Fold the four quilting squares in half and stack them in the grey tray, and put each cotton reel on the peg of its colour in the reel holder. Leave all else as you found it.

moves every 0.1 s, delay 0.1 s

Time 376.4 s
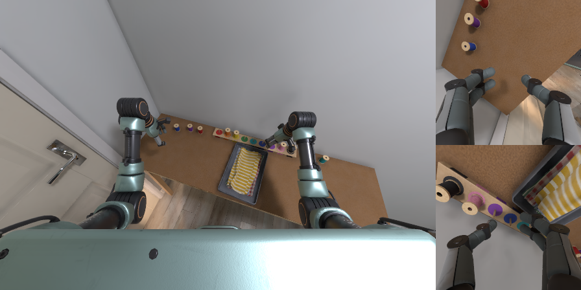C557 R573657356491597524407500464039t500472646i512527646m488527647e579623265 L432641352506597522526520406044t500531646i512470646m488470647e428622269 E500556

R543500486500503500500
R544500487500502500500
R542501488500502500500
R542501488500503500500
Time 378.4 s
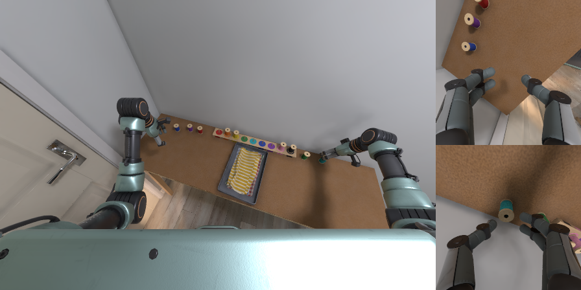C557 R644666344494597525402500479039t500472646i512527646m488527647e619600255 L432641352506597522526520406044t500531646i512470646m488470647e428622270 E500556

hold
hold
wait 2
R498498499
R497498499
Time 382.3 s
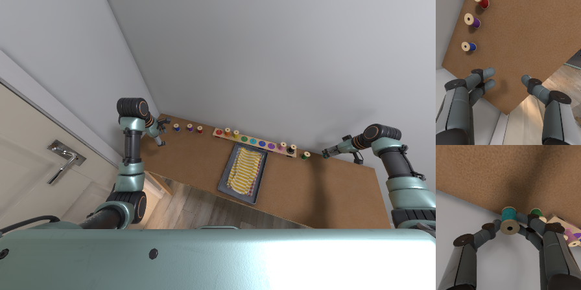C557 R640660344495597524402500478022t500481645i512520646m488519646e621599253 L432641352506597522526520406044t500531646i512470646m488470647e428622270 E500556

R466485498498498499500
R464489500499497500500
R464492501500497501500
R462494502500497501500
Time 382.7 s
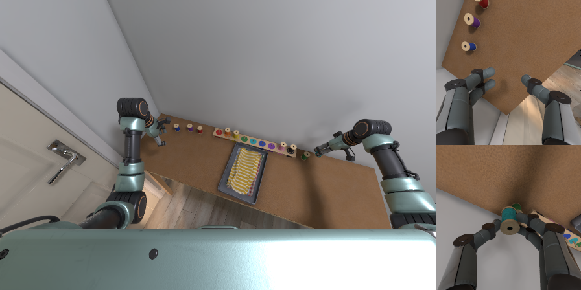C557 R626654343495597522403501474022t500481645i512520646m488519646e620600251 L432641352506597522526520406044t500531646i512470646m488470647e428622270 E500556

R462494503500497500500
R460494504500497500500
R458495505500497500500
R459496507500496500500
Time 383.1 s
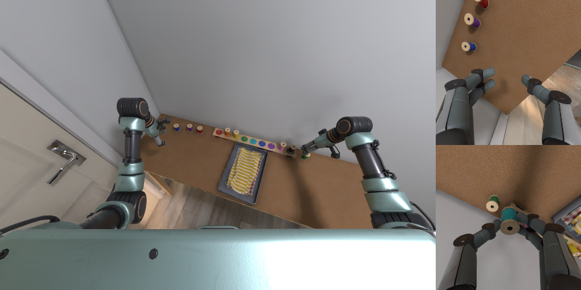C557 R609653345494597522405501470022t500481645i512520646m488519646e614607253 L432641352506597522526520406044t500531646i512470646m488470647e428622270 E500556

R459497509500496500500
R460498511499497500500
R461499513500497500500
R462500514500497500500
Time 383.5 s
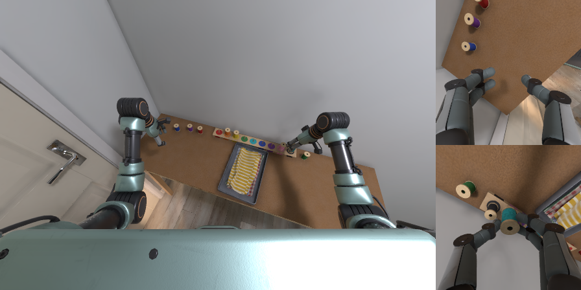C557 R590652350492597521407500464022t500481645i512520646m488519646e596617261 L432641352506597522526520406044t500531646i512470646m488470647e428622270 E500556

R463500515500497500500
R465499517500497500500
R466500518500496500500
R468501518500497500500
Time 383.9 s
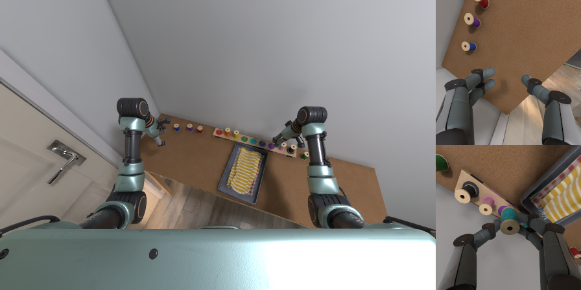C557 R574652358491598520408500460022t500481645i512520646m488519646e579620270 L432641352506597522526520406044t500531646i512470646m488470647e428622269 E500556

R470501518500497500500
R472500517501497500500
R473501517501498500500
R473502520501498500500
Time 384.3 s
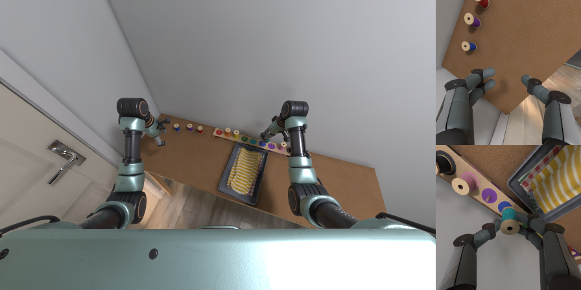C557 R563653365490597520410500456022t500481645i512520646m488519646e570619276 L433641352506597522526520406044t500531646i512470646m488470647e428622269 E500556

R476503520500498500500
R480504518500498500500
R485505513
R491506507501499500500
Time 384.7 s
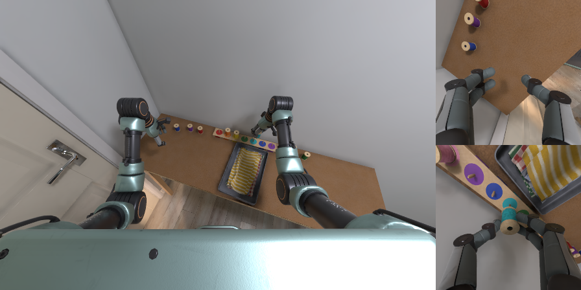C557 R553655373490598520411500454022t500481645i512520646m488519646e560615283 L433641352506597522526520406044t500531646i512470646m488470647e428622269 E500556

R497507502
R500509500
R500508499
hold
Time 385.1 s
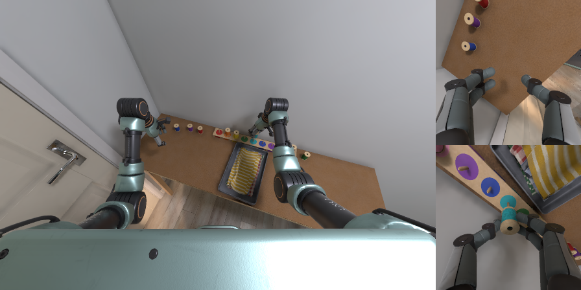C557 R552659375490597520412501453022t500481645i512520646m488519646e558614284 L433641352506597522526520406044t500531646i512470646m488470647e428622269 E500556

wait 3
R501499499
hold
R501499499
R501499499
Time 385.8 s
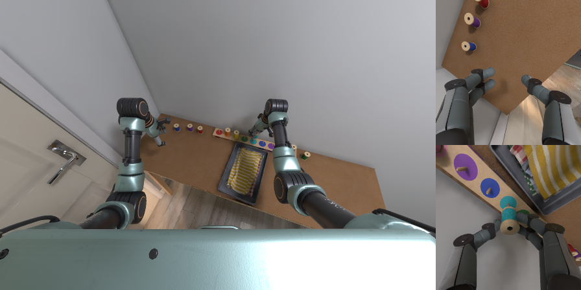C557 R552660375490597520412500453022t500481645i512520646m488519646e559615284 L433641352506597522526520406044t500531646i512470646m488470647e428622269 E500556

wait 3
R500501499
R501503499
R501504499
R501504499
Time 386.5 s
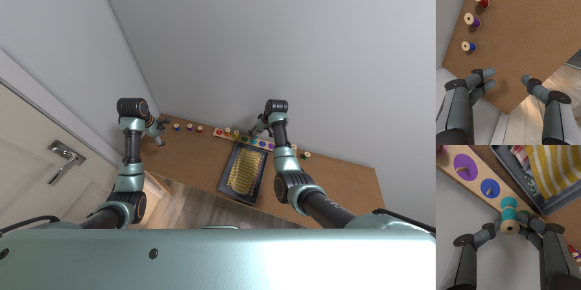C557 R552661375490597520412500453022t500481645i512520646m488519646e559615284 L433641352506597522526520406044t500531646i512470646m488470647e428622269 E500556

R500505499
R500505499
R500504499
R500504499
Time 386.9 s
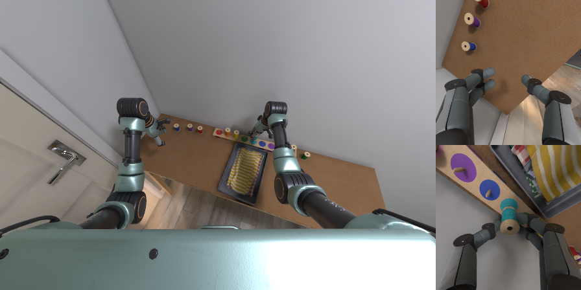C557 R552663375490597520412500453022t500481645i512520646m488519646e559615284 L433641352506597522526520406044t500531646i512470646m488470647e428622269 E500556

R500504499
R500504499
R500504499
R500504499
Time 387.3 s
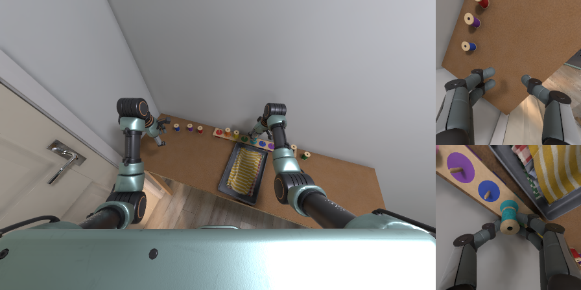C557 R552665375490597520412500453022t500481645i512520646m488519646e559615283 L433641352506597522526520406044t500531646i512470646m488470647e428622269 E500556

R500504499
R500505499
R500505499
R500504499
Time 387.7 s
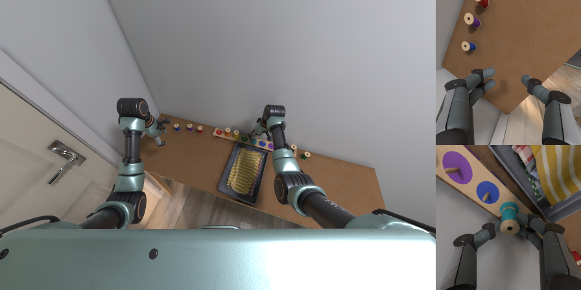C557 R552668375490597520412500453022t500481645i512520646m488519646e559615283 L433641352506597522526520406044t500531646i512470646m488470647e428622269 E500556

R500504499
R500504498
hold
hold
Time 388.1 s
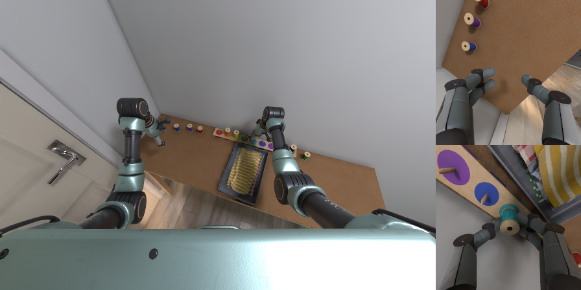C557 R552670375490597520412501453022t500481645i512520646m488519646e559615283 L433641352506597522526520406044t500531646i512470646m488470647e428622269 E500556

R500499499
hold
hold
hold
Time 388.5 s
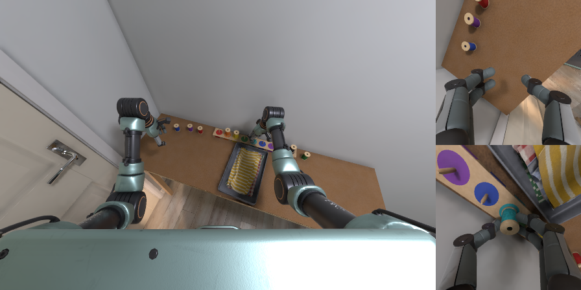C557 R552670375490597520412500453022t500481645i512520646m488519646e559615283 L433641352506597522526520406044t500531646i512470646m488470647e428622269 E500556

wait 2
Rt500506498i500495499m500495499
Rt500501500i500499500m500499500
Rt500499500i500501500m500501500
Rt500498500i500503500m500503500
Rt500497500i500504500m500504500
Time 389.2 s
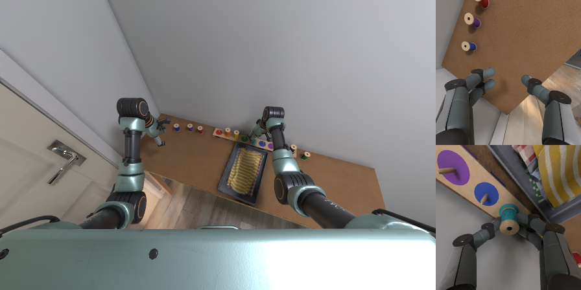C557 R552670375490597520412500453024t500479646i512521646m488520646e559615283 L433641352506597522526520406044t500531646i512470646m488470647e428622269 E500556

Rt500493500i500506500m500506500
Rm500505500
Ri500502500m500504500
hold
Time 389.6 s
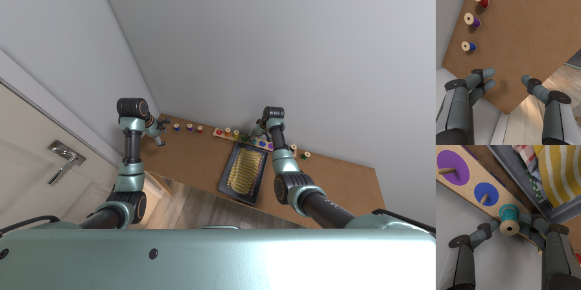C557 R552670375490597520412500453037t500472646i512527646m488526646e559615283 L433641352506597522526520406044t500531646i512470646m488470647e428622269 E500556

hold
R501496499
R501490499
R500485499
R500481499
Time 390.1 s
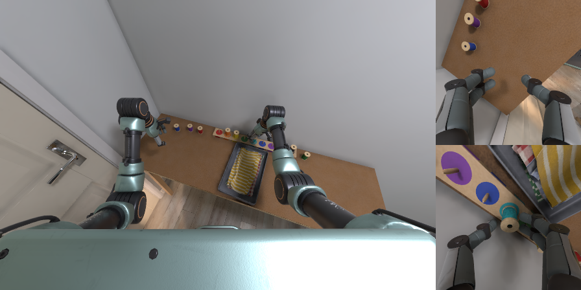C557 R552667375490597520412500453038t500472646i512527646m488527646e559615283 L433641352506597522526520406044t500531646i512470646m488470647e428622269 E500556

R502481497
R506484495
R513489490501500501500
R523491482
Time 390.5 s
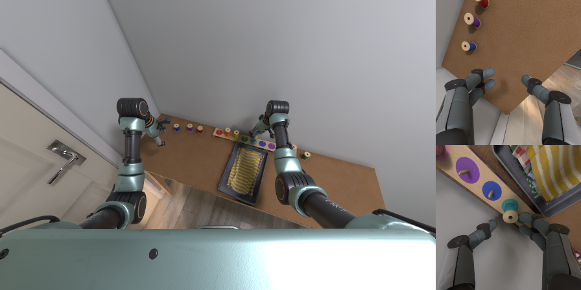C557 R554660374490597521412501453038t500472646i512527646m488527646e560615283 L433641352506597522526520406044t500531646i512470646m488470647e428622269 E500556

R531493476501500501500
R535494474501500501500
R535496474501500501500
R534496475
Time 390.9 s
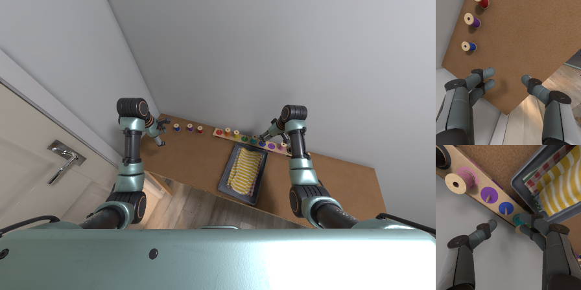C557 R567658364488597523412500453038t500472646i512527646m488527646e571620275 L432641352506597522526520406044t500531646i512470646m488470647e428622269 E500556

R534497476
R535498478
R536499481
R538500486
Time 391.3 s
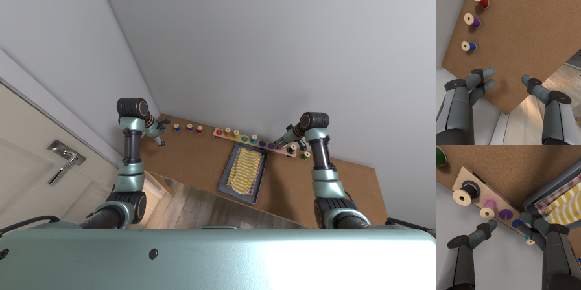C557 R582657354488597523412500453038t500472646i512527646m488527646e587620265 L432641352506597522526520406044t500531646i512470646m488470647e428622269 E500556

R539503489
R538505492500501500500
R537506494
R535507495
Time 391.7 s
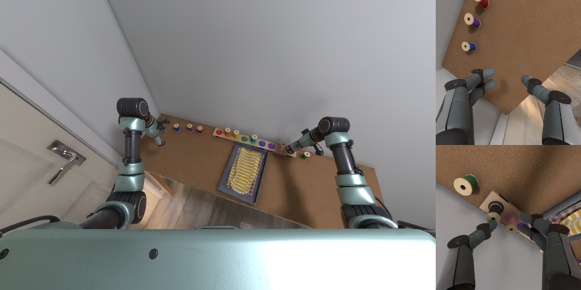C557 R599659351488597523411500454038t500472646i512527646m488527646e601615259 L432641352506597522526520406044t500531646i512470646m488470647e428622270 E500556

R531508495
R529508496
R526508497
R522508498
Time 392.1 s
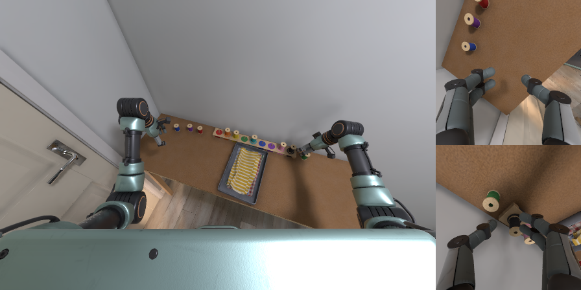C557 R613663349488597523411500454038t500472646i512527646m488527646e609610257 L432641352506597522526520406044t500531646i512470646m488470647e428622270 E500556

R517508499
R514506499
R510503499
R505501499
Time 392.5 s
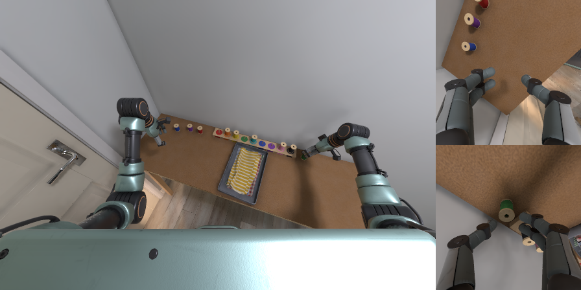C557 R621666349488597523411500454038t500472646i512527646m488527646e611608258 L432641352506597522526520406044t500531646i512470646m488470647e428622270 E500556

R501499499
hold
hold
R499499499
hold
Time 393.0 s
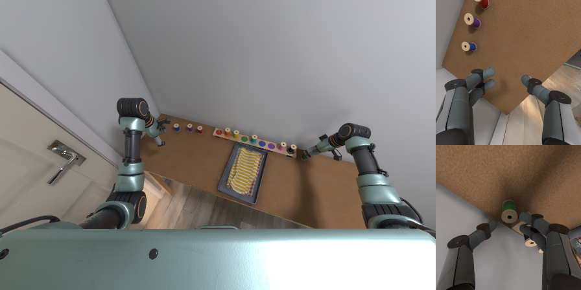C557 R621667349488597523411500454038t500472646i512527646m488527646e611608258 L432641352506597522526520406044t500531646i512470646m488470647e428622270 E500556

hold
hold
R498499499
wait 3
R499502499
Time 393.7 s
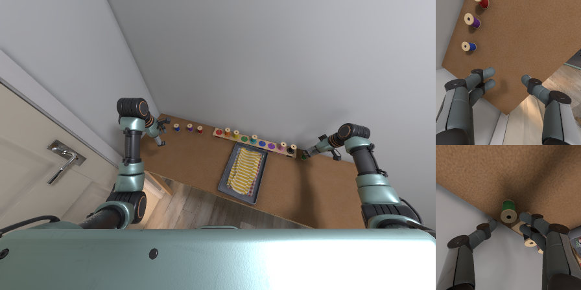C557 R621667349488597523411500454038t500472646i512527646m488527646e611608258 L432641352506597522526520406044t500531646i512470646m488470647e428622270 E500556

R499507499
R499510499
R499511499
R499511499
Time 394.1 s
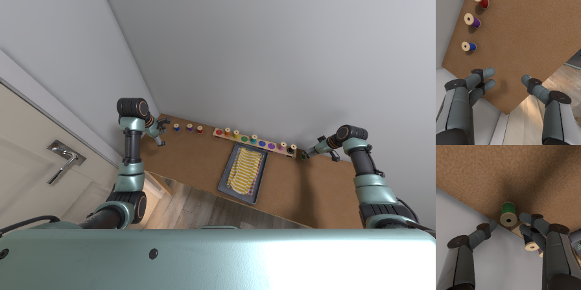C557 R621670349488597523411500454038t500472646i512527646m488527646e609609259 L432641352506597522526520406044t500531646i512470646m488470647e428622270 E500556

R499509499
R499504499
hold
hold
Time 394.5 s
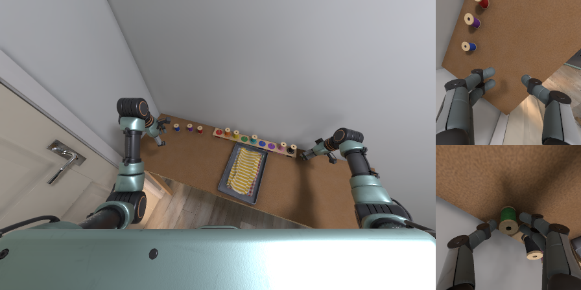C557 R621674349488597523411500454038t500472646i512527646m488527646e608610259 L432641352506597522526520406044t500531646i512470646m488470647e428622270 E500556

Rt500505499i500497500m500496500
Rt500506499i500496500m500495500
Rt500505500
Rt500504500i500496500m500495500
Rt500504500i500496500m500495500
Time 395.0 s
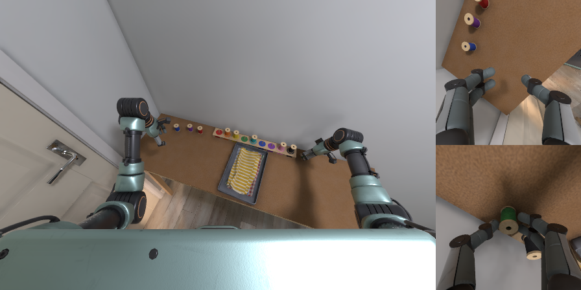C557 R621674349488597523411500454030t500477645i512523646m488523646e608610259 L432641352506597522526520406044t500531646i512470646m488470647e428622270 E500556

Rt500505500m500495500
Rt500499500i500501500m500499500
Rt500504499i500498500m500498499
Rt500508497i500495498m500495498
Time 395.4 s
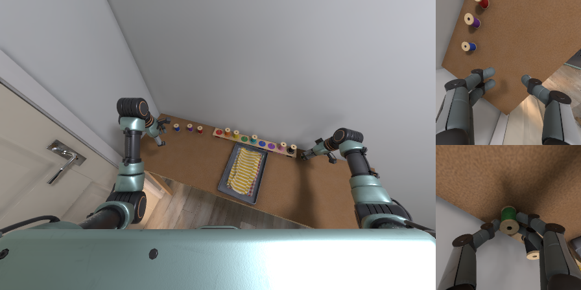C557 R621674349488597523411500454025t500478646i512521646m488520647e608610259 L432641352506597522526520406044t500531646i512470646m488470647e428622270 E500556

Rt500511496i500492498m500492497
hold
R499493499t500510497i500492498m500492498
R499487499
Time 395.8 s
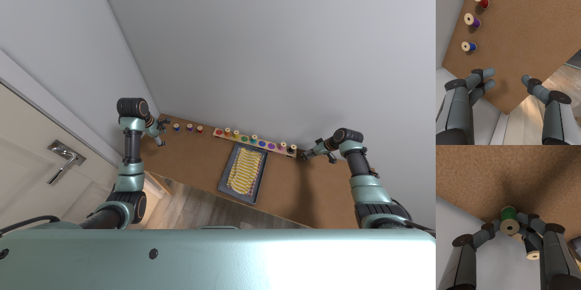C557 R621674349488597523411500454023t500480645i512521646m488519646e608610259 L432641352506597522526520406044t500531646i512470646m488470647e428622270 E500556

R500482499
R500480499
R499478499
R496478499
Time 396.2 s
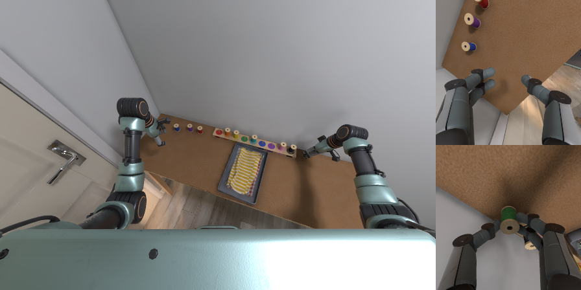C557 R621667349488597523411500454023t500480645i512521646m488519646e610608258 L432641352506597522526520406044t500531646i512470646m488470647e428622270 E500556

R488479499499499500500
R478480499
R469482500499499499500
R464485500498499499500
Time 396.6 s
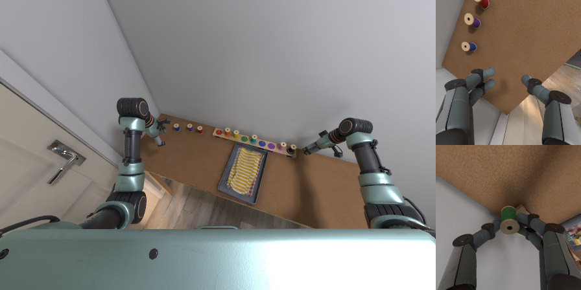C557 R616659349488597522412500453023t500480645i512521646m488519646e611607258 L432641352506597522526520406044t500531646i512470646m488470647e428622270 E500556

R462488502
R463491503500498500500
R461493503
R459493504500498500500
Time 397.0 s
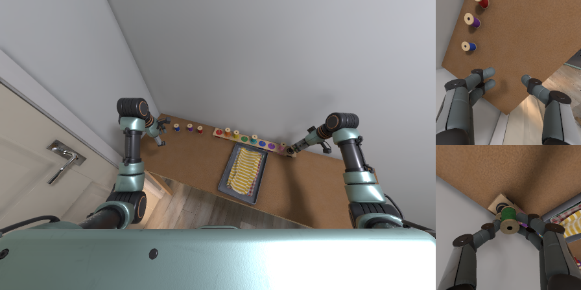C557 R598654350489597520413500451023t500480645i512521646m488519646e601614261 L432641352506597522526520406044t500531646i512470646m488470647e428622270 E500556

R458494506500498500500
R458495508500498500500
R460498510499498500500
R461498513500498500500
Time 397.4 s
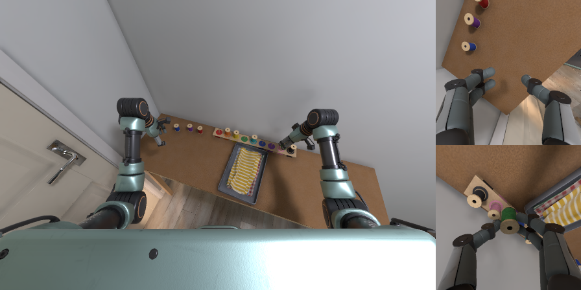C557 R582652353489597520414500449023t500480645i512521646m488519646e590619265 L432641352506597522526520406044t500531646i512470646m488470647e428622270 E500556

R462499515500498500500
R463500517500498500500
R466500519
R467500520500498500500
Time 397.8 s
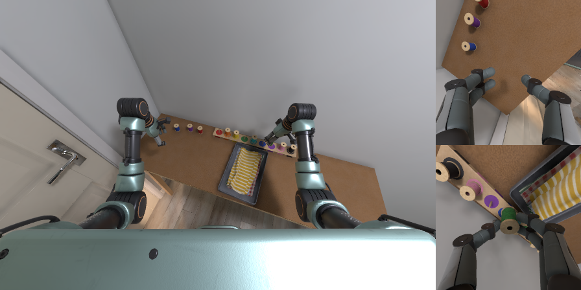C557 R566652359488597519415500447023t500480645i512521646m488519646e573620273 L433641352506597522526520406044t500531646i512470646m488470647e428622269 E500556

R469500519
R471501519501499500500
R472501519501499500500
R473502520500498500500
